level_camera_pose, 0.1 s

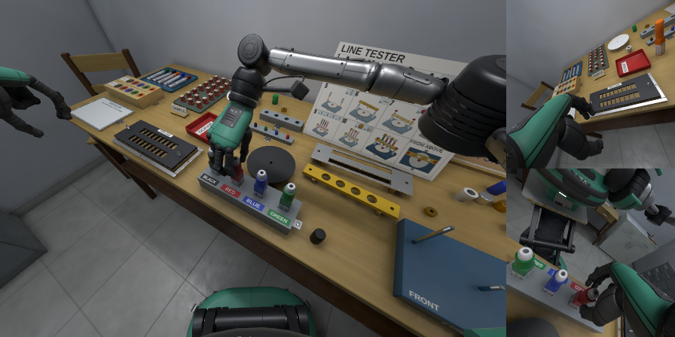R -38 310 262, 0 100 -1, -55 -1 -84, 35, tips 15 22 124, 24 72 126, 6 72 126, -10 41 65, -22 39 60. L -436 222 305, 0 100 0, -16 0 -99, 47, tips 15 -16 124, 24 -77 125, 7 -78 126, -10 -40 66, -21 -39 60. Base. Camera 428, 0 78 63, 100 -1 0
R490578315500600499445499416035t500500500i500500500m500500500r500500500l500500500 L391556326500600500484500401047t500500500i500500500m500500500r500500500l500500500 B500500500

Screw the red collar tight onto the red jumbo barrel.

R490578316500600500478500402035 Lt500499499
